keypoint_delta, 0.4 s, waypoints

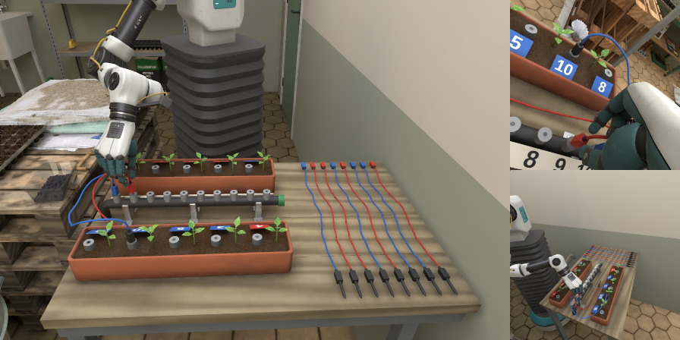R -303 464 691, 0 100 0, -16 0 -99, 7, tips 15 31 124, 15 62 125, 6 45 73, -10 41 64, -22 39 59. Base. Camera 586, 1 53 85, 100 -1 0

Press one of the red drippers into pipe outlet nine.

R500500500501500495501500505t500503500i501496500m500500501r500499501l500500500
